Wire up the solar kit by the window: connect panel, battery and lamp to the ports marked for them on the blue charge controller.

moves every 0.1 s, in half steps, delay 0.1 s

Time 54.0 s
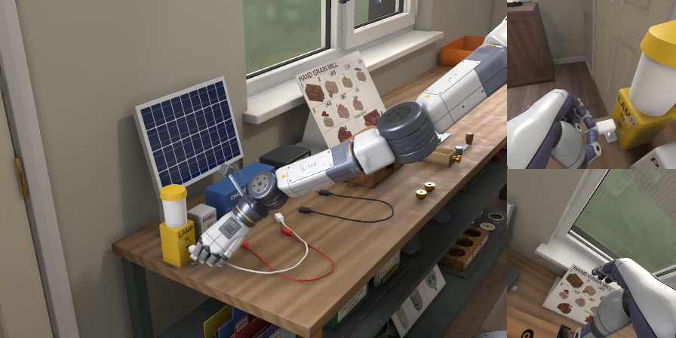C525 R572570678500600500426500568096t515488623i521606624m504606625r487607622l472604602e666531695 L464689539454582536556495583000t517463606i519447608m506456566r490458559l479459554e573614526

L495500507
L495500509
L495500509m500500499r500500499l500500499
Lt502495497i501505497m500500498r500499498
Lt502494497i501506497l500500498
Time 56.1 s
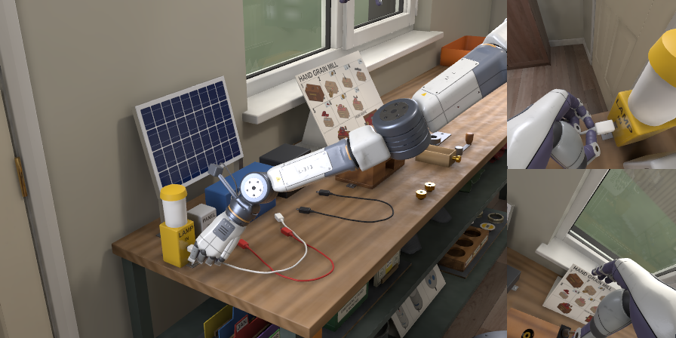C525 R572570677500600500426500568096t515488623i521606624m504606625r487607622l472604602e666531695 L463689540462581546554479581000t516463606i519446608m506455563r490457556l478458551e570614531

L490498523502502500500
L490498523
L488498525
hold
hold
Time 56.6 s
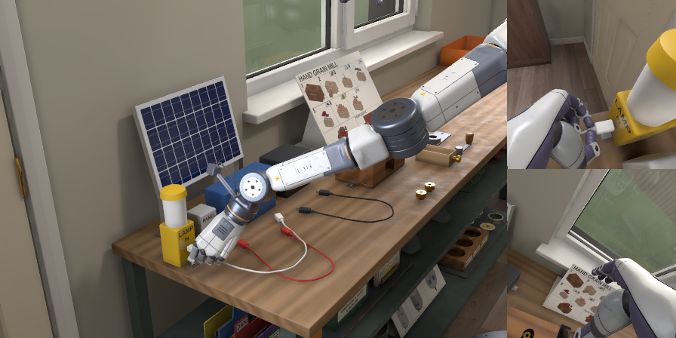C525 R573570677500600500426500568096t515488623i521606624m504606625r487607622l472604602e666531695 L463689540463581546554478581000t516463606i519446607m506455563r490457556l478458551e570614532

hold
L489500527
L487500529
L485498534
L485498534
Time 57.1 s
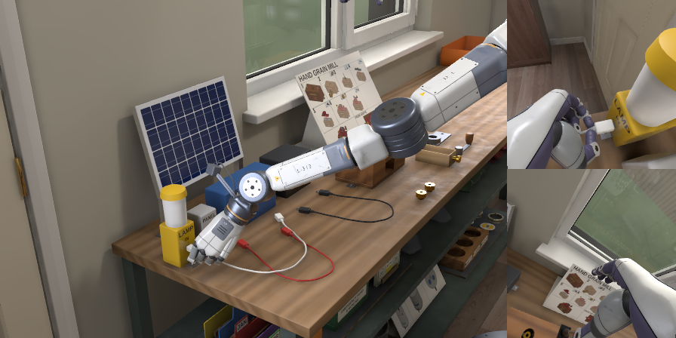C525 R573570677500600500426500568096t515488623i521606624m504606625r487607622l472604602e666531695 L462690540463581546554478582000t516462606i519446607m506455563r490457556l478458551e570614533

L487500531502502500500
L487498533
L485498534
hold
hold
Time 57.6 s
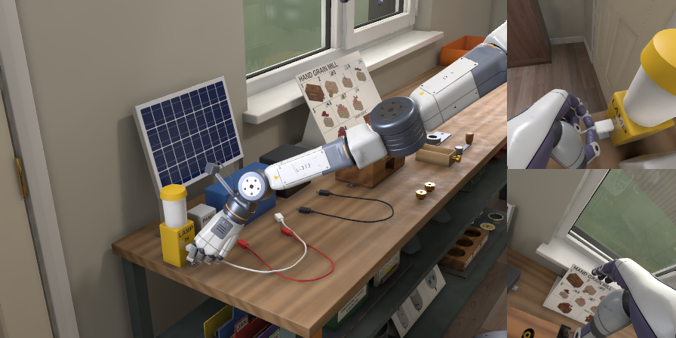C525 R573570677500600500426499568096t515488623i521606624m504606625r487607622l472604602e666531695 L462689541463581546553478582000t516462605i519445607m506455563r490457556l478458551e569614534

hold
L490500525
L494500517
L497500508
L500500502
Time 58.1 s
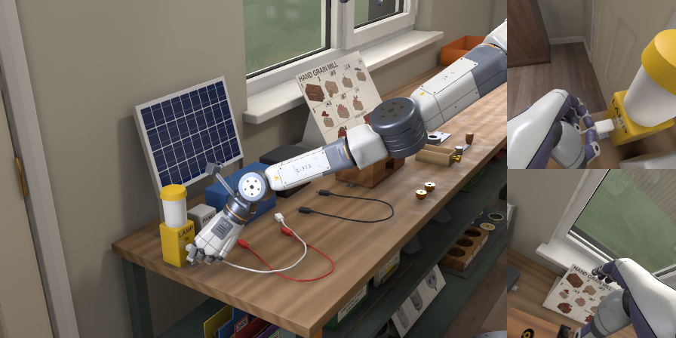C525 R572570677500600500426500568096t515488623i521606624m504606625r487607622l472604602e666531696 L462689541463580547554478581000t516462606i519445607m506455563r490457556l478458551e570614533

L500502502t502497498i501504498m500500502r500501502l500501501
Lt501503500i499497499m500501505r500501504l501501503
L500502504t501506501i499492500m500503508r500502508l501503506
Lt501507502i499491501m500501508l501502507
Lt501507502r500501505
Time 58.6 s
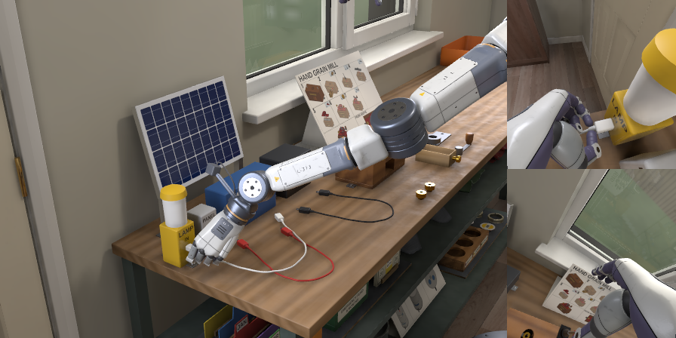C525 R572570678500600500426500568096t515488623i521606624m504606625r487607622l472604602e667531696 L462689541463580547555477581002t517466606i518440607m506457569r490459562l479461556e570614532

Li500498500m500499503l500500502
Lt500500499m500500502l500500501
hold
hold
L502498498
L504484496
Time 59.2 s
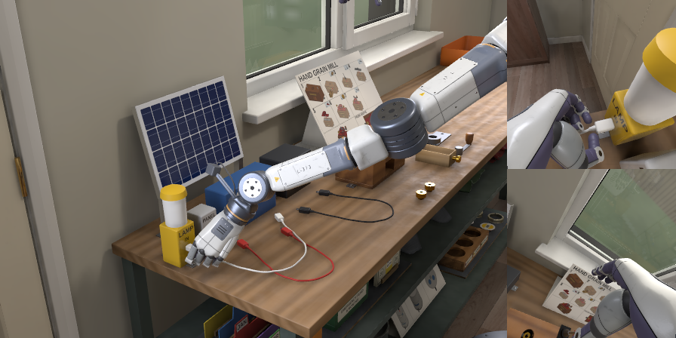C525 R572570678500600500426500568096t515488623i521606624m504606625r487607622l472604602e666531696 L462689541463580547554477581008t518469606i518436608m506457574r490460566l479461559e570614532

L512472495
L530468503496508502500e517466428
L552476515492516505500
L569490530489522507500
L576506539487526509500
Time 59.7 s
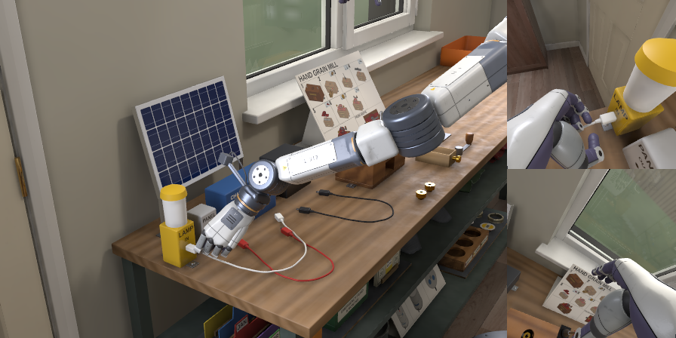C525 R572570678500600500426500568096t515488623i521606624m504606625r487607622l472604602e666531696 L470684542464581546560482578008t518469606i518436608m506457574r490460566l479461560e574608518

L575516547485528509500
L569522548485528507500
L556524543487524507500
L546524536491520507500
L533520527492514505500
